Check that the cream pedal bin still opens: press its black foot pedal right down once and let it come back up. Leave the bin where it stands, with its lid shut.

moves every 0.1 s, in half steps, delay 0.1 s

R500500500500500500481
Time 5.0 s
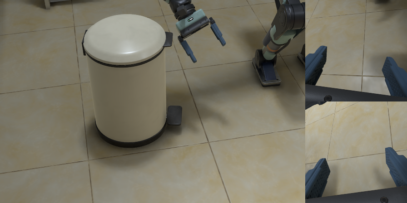C542 R533740571548558435413536468094e497631615 L640746568423555468485534593094e718653617

R505506498501504503500
R513516495506510507462
R517536490510518513500
R514556488514526519482
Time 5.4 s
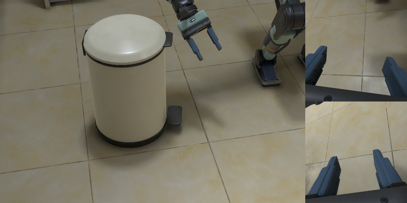C542 R534741571545561434411535471056e497632616 L640746568423555468485534593094e718653617

R504572491517532522500
R491580492520534524481
R478582495519536526500
R467582497521536527481
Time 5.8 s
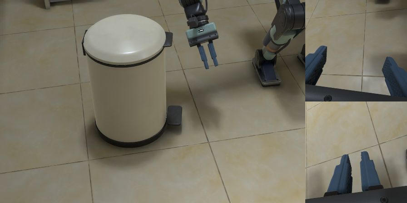C542 R534753569524572434403525492019e498639617 L640746568423555468485534593094e717653617

R461580501521536527500
R455576498521534527500
R452574499519536526500
R449574502519536526500
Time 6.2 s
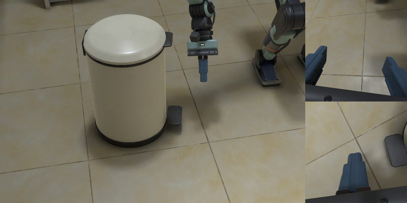C542 R528767568499581441401509514000e504648609 L640746568423555468485534593094e718653617

R460558502515528520500
R475532502510516513500
hold
hold
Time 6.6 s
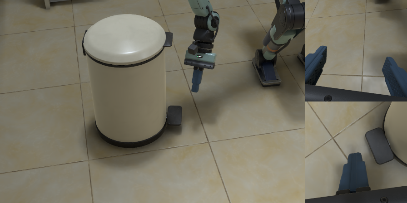C542 R521776569482584450404497529000e512655603 L640746568423555468485534593094e718653617

hold
R482512501499502502500
R464524502498504506500
R446542503497508507500
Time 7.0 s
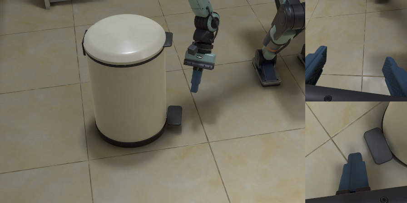C542 R520777569481584450405496530000e512655603 L640746568423555468485534593094e718653617

R442550503498508510500
R446556505498508510500
R455556504498508510500
R471550503498508510500
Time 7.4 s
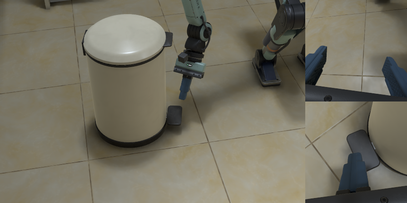C542 R510786569474582450406491534000e515663607 L640746568423555468485534593094e718653617

R482544501499506508500
R491534501
R493528501498502504500
R497522501
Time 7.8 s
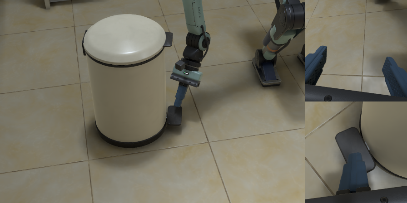C542 R507794570468581450408487537000e522672610 L640746568423555468485534593094e717653617

R500520500
R500518500
R502520501
R502526501
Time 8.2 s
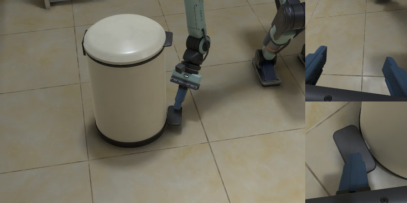C542 R507796570467580449408486538000e525675611 L640746568423555468485534593094e718653617

R502530501
R502530501
R502526501
R502522501
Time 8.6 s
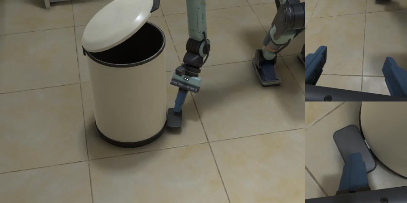C542 R507800570467580449408486538000e529679613 L640746568423555468485534593094e717654617

R502518501
R502516501
R502514501
R502512501
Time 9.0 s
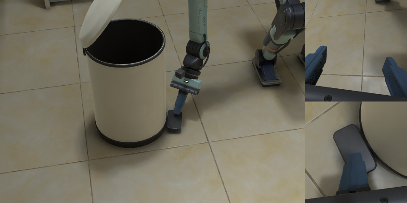C542 R506802570467580449408486538000e532682614 L640746568423555468485534593094e717654617

R502510501
R503510499
R503510499
hold
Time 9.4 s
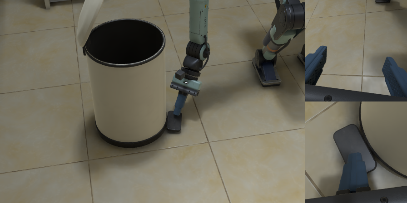C542 R506803570467580449408486538000e534683615 L640746568423555468485534593094e718653617

hold
hold
R503508499
R502510501
hold
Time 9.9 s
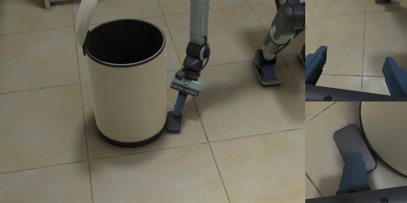C542 R506804570467580449408486538000e535684615 L640746568423555468485534593094e717653617

hold
hold
R503504499
R503496499
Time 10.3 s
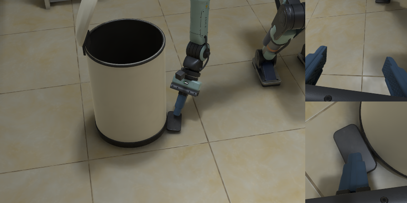C542 R506804570467580449408486538000e535684615 L640746568423555468485534593094e717654617

R503486499
R502478501
R500476500
R500476500
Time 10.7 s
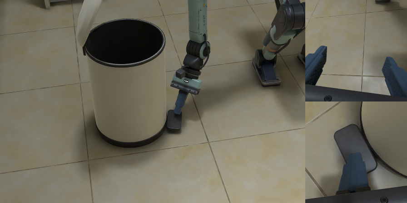C542 R507801570468580450408487538000e531681614 L640746568423555468485534593094e718653617

R500478500
R499482502
R499486502
R500488500
